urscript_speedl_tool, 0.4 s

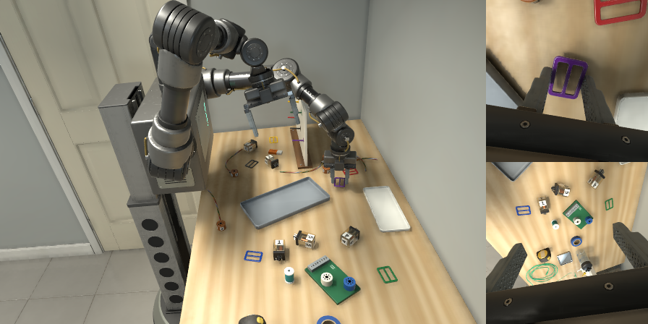R 38 492 893, 21 94 -26, 98 -21 2, 110. L 269 851 1081, 3 100 3, 96 -2 -27, 39. Base. Camera 879, -6 56 83, 99 11 0

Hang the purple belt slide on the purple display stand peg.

speedl(in_tool([0.000, 0.000, 0.000, 0.00, 0.00, 0.00]), a=5) # right
rq_move(0) # right
speedl(in_tool([0.105, 0.006, -0.178, -0.32, 0.56, 0.51]), a=5) # left
rq_move(188) # left
set_base([0.000, 0.000, 0.000])
